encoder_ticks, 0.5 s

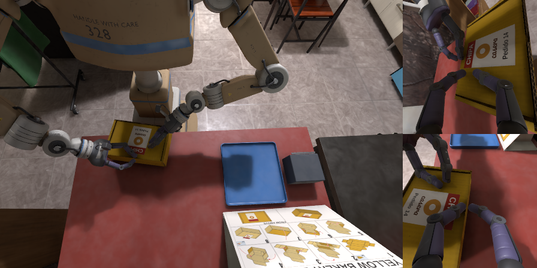R joints 71 25 -98 85 -32 9 148, 402 -4 98, 1 73 -68, 100 -2 0, 4, tips 0 -16 147, 0 5 144. L joints 39 47 -94 122 11 -30 85, 338 60 103, 52 -70 -49, -74 -8 -67, 12, tips 0 14 145, 0 -15 147. Torso joints 618. Base. Camera 574 223 800, -37 4 -93, -1 100 5
2859,2332,930,3017,1681,2156,3727,4,0,-16,147,0,5,144,2489,2582,977,3432,2177,1708,3016,12,0,14,145,0,-15,147,618,0,0,2048

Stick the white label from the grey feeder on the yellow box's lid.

2907,2369,963,3036,1627,2182,3738,17,0,-17,146,0,17,147,2489,2633,985,3511,2181,1681,2987,35,0,32,148,0,-20,147,618,0,0,2048
